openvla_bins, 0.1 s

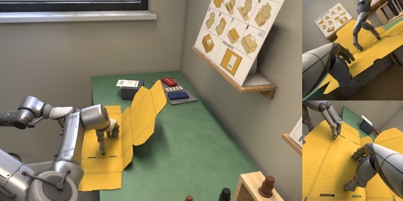R -185 173 1030, -2 86 52, 19 -50 84, 88, tips 10 -1 134, 25 104 135, 6 103 135, -11 105 131. L -316 130 1118, 55 71 44, -84 48 26, 60, tips 12 -11 134, 25 -87 135, 6 -87 135, -12 -88 131. Base. Camera 1495, 3 -86 -51

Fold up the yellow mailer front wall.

128 128 128 128 128 128 229 128 128 128 128 128 128 128 128 128 128 128 128 128 121 123 128 128 128 111 128 128 128 128 128 128 128 128 128 128 128 128 128 128 128
